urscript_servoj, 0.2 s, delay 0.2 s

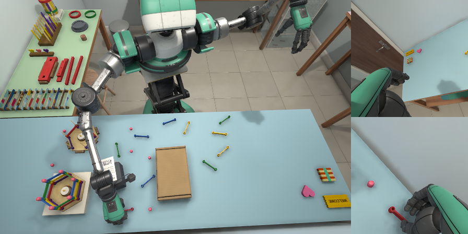R joints 98 52 -98 54 88 -44 10, 696 -442 40, -1 0 -100, 100 -8 -1, 17, tips 15 31 124, 21 63 125, 4 62 125, -13 63 121, -28 66 110. L joints 111 93 -45 105 96 -106 13, 360 458 400, 1 0 -100, -100 0 -1, 96, tips 15 12 123, 21 -106 124, 4 -106 125, -13 -107 122, -28 -104 102. Torso joints 193. Base. Camera 790 -248 912, -44 19 -88, 37 93 1
servoj([1.7025, 0.9019, -1.7153, 0.9477, 1.5443, -0.7625, 0.1795]) # right
rq_move(210) # right
set_thumb([0.015, 0.031, 0.124]) # right
set_index([0.021, 0.063, 0.125]) # right
set_middle([0.004, 0.062, 0.125]) # right
set_ring([-0.013, 0.063, 0.121]) # right
set_little([-0.028, 0.066, 0.110]) # right
servoj([1.9405, 1.6299, -0.7909, 1.8262, 1.6797, -1.8577, 0.2238]) # left
rq_move(0) # left
set_thumb([0.015, 0.012, 0.123]) # left
set_index([0.021, -0.106, 0.124]) # left
set_middle([0.004, -0.106, 0.125]) # left
set_ring([-0.013, -0.107, 0.122]) # left
set_little([-0.028, -0.104, 0.102]) # left
set_torso([0.193])
set_base([0.000, 0.000, 0.0000])

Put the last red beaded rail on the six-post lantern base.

servoj([1.6556, 0.8730, -1.7016, 0.9001, 1.5608, -0.7282, 0.1458]) # right
rq_move(211) # right
set_thumb([0.015, 0.031, 0.125]) # right
set_base([0.000, 0.000, 0.0004])
